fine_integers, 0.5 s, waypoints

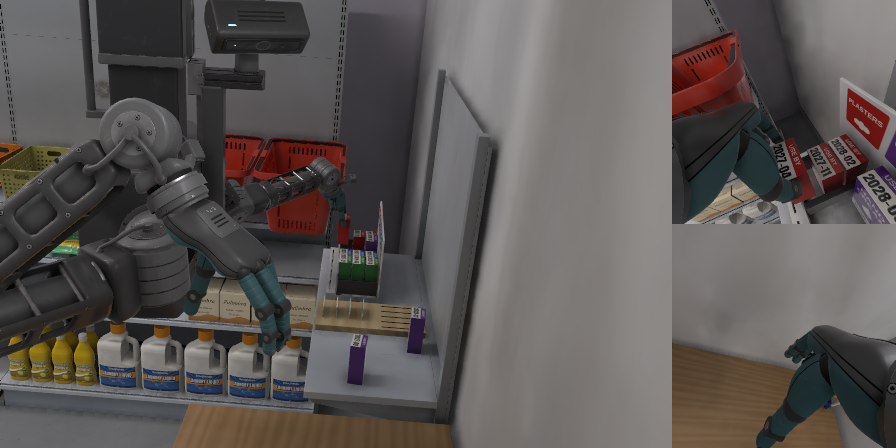R 174 -491 564, 1 0 -100, 87 -49 1, 96, tips 15 -12 123, 21 106 124, 4 106 125, -13 107 122. L 439 840 150, 27 -3 -96, -12 -99 0, 32, tips 15 -14 124, 15 -78 126, 7 -45 63, -10 -43 56. Base. Camera 211 -1143 953, 9 92 -38, 99 -7 7
17429,-49052,56410,27103,15757,86,9600,1494,-1204,12306,2111,10565,12424,395,10633,12532,-1255,10668,12163,43855,84025,15029,30913,-1802,4344,3206,1534,-1435,12425,1539,-7773,12559,662,-4510,6274,-1044,-4278,5574,0,0,0

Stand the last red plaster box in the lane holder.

17414,-49066,56411,27102,15755,81,9600,1492,-1200,12307,2113,10562,12425,393,10631,12533,-1256,10666,12164,44166,84525,14343,30991,-1811,4345,1727,1606,-2578,12331,1639,-6609,12420,662,-4512,6265,-1042,-4282,5566,-23,9,1
